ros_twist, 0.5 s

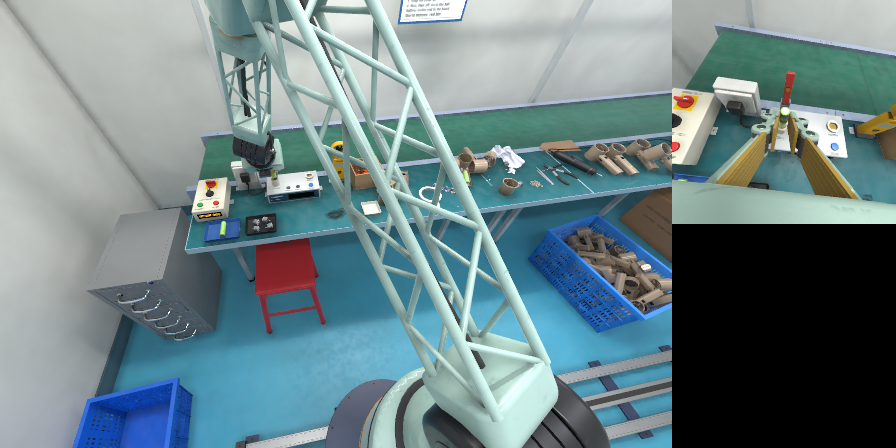R 916 299 161, 67 -1 -74, 0 -100 1, 16. Camera 56 197 815, 63 -11 -77, -17 -98 0

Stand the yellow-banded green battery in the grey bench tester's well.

twist: {linear: {x: 0.002, y: 0.001, z: -0.008}, angular: {x: 0.01, y: 0.01, z: -0.01}}
gripper: {position: 0.000}
